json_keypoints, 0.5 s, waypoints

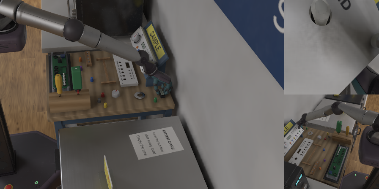R 780 -229 19, -1 -17 -98, 100 -7 0, 21, tips 15 28 124, 24 63 125, 6 65 125, -10 40 65, -21 39 59. Base. Camera 242 -1553 1209, 24 72 -65, 96 -27 5
{"arm": {"points": [781.8, -208.1, 136.7, 760.0, -227.4, 18.5, 800.6, -230.4, 18.5], "thumb": [14.9, 27.9, 124.3], "index": [23.9, 62.8, 125.4], "middle": [6.0, 64.6, 125.5], "ring": [-9.9, 40.3, 64.9], "little": [-21.1, 39.2, 58.5]}, "base": [0.0, 0.0, 0.000]}

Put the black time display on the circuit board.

{"arm": {"points": [782.1, -208.0, 150.9, 767.8, -227.8, 32.7, 793.5, -229.7, 32.8], "thumb": [15.8, 34.3, 122.9], "index": [23.3, 58.9, 124.2], "middle": [6.0, 63.5, 125.1], "ring": [-9.8, 41.1, 60.4], "little": [-21.3, 40.3, 55.1]}, "base": [0.2, -0.3, 0.000]}
